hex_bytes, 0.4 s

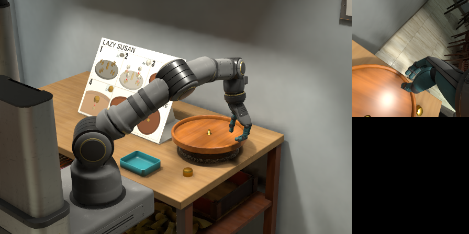R 175 811 1643, -29 89 35, 58 45 -68, 21, tips 12 23 105, 20 56 105, 5 57 105. Base. Camera 917, -1 42 91, 100 1 0

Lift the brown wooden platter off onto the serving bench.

80F8778EF800800800C088008117FF7FF7EF7FF8017F37FD800800800
